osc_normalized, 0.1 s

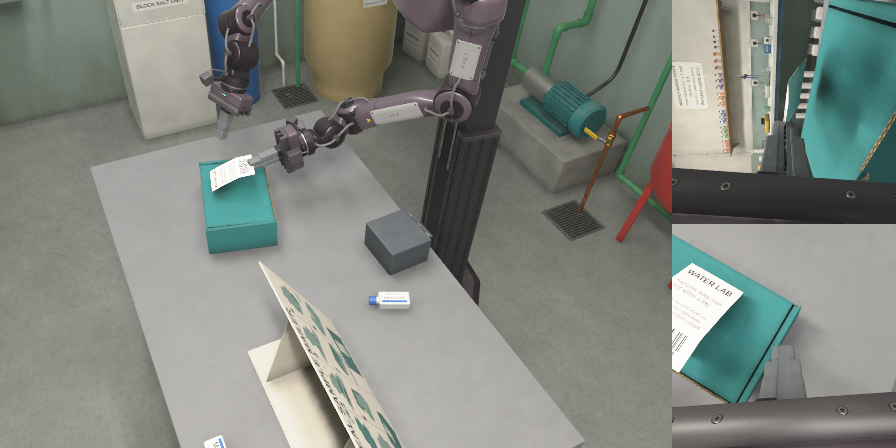R 568 -54 153, 35 20 -91, 50 -87 0, 0. L 513 71 144, 97 18 -14, -14 1 -99, 0. Base. Camera 702 1256 1118, -23 -67 -70, -96 29 3

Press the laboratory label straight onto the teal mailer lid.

[0.000, 0.000, 0.000, 0.000, 0.000, 0.000, 1.00, 0.011, -0.004, -0.054, 0.000, 0.000, 0.000, 1.00, 0.000, 0.000, 0.000]
